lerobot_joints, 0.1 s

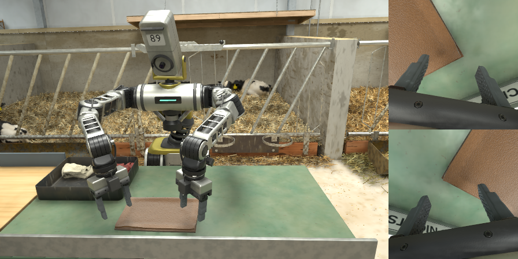R joints 92 9 -104 42 -71 78 -15, 602 -88 896, 1 14 -99, -72 69 9, 73. L joints 96 12 -116 40 -62 80 -20, 597 147 894, -6 -7 -100, 69 72 -9, 73. Torso joints 374. Base. Camera 1371 238 1406, -95 -9 -31, -9 100 -3
{"right_j1.pos": 92.4, "right_j2.pos": 9.3, "right_j3.pos": -104.3, "right_j4.pos": 42.0, "right_j5.pos": -71.2, "right_j6.pos": 77.9, "right_j7.pos": -15.3, "right_grip.pos": 67, "left_j1.pos": 96.0, "left_j2.pos": 11.7, "left_j3.pos": -116.2, "left_j4.pos": 40.4, "left_j5.pos": -61.6, "left_j6.pos": 80.4, "left_j7.pos": -19.9, "left_grip.pos": 66, "t1.pos": 373.8, "forward.pos": 0.0, "left.pos": 0.0, "turn_left.pos": 0.0}

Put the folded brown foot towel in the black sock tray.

{"right_j1.pos": 92.4, "right_j2.pos": 8.9, "right_j3.pos": -104.0, "right_j4.pos": 41.0, "right_j5.pos": -70.8, "right_j6.pos": 78.8, "right_j7.pos": -15.6, "right_grip.pos": 67, "left_j1.pos": 95.7, "left_j2.pos": 11.3, "left_j3.pos": -115.7, "left_j4.pos": 38.7, "left_j5.pos": -61.0, "left_j6.pos": 81.6, "left_j7.pos": -20.8, "left_grip.pos": 66, "t1.pos": 373.9, "forward.pos": 0.0, "left.pos": 0.1, "turn_left.pos": 0.0}
